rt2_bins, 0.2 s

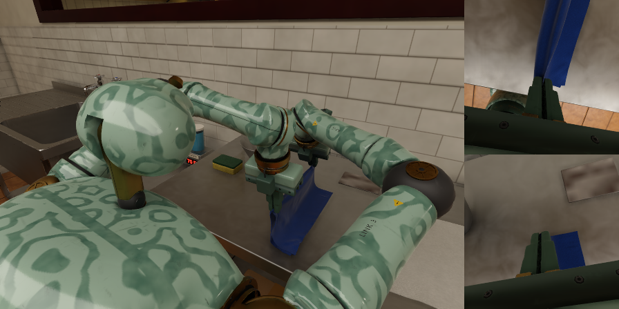R 684 -94 999, 57 0 -82, 0 -100 0, 2. L 424 -97 1004, 20 -1 -98, 1 -100 1, 3. Camera -32 -298 1384, 73 51 -45, 57 -82 -1

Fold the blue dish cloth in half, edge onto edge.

0 128 151 106 127 134 130 247 129 150 107 128 128 128 242
